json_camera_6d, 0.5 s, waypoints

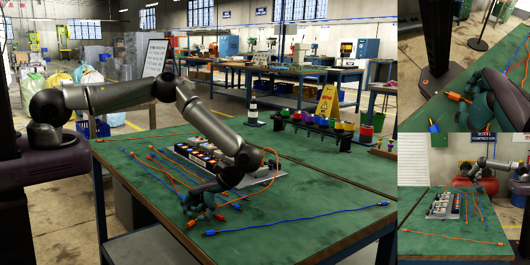R -12 254 941, -23 97 -7, -81 -16 56, 10, tips 17 29 106, 18 64 107, 6 43 74, -10 41 66, -21 39 59. Base. Camera 510, 0 -96 -27
{"arm": {"position": [-0.012, 0.254, 0.941], "rotation": [-0.531, -0.189, -0.826, -0.814, -0.156, 0.560], "gripper": 0.010, "thumb": [0.017, 0.029, 0.106], "index": [0.018, 0.064, 0.107], "middle": [0.006, 0.043, 0.074], "ring": [-0.010, 0.041, 0.066], "little": [-0.021, 0.039, 0.059]}, "base": [0.000, 0.000, 0.000]}

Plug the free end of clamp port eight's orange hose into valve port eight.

{"arm": {"position": [-0.015, 0.268, 0.943], "rotation": [-0.528, -0.188, -0.828, -0.816, -0.157, 0.556], "gripper": 0.008, "thumb": [0.018, 0.031, 0.106], "index": [0.018, 0.062, 0.107], "middle": [0.006, 0.043, 0.075], "ring": [-0.010, 0.040, 0.066], "little": [-0.021, 0.039, 0.059]}, "base": [0.000, 0.000, 0.000]}
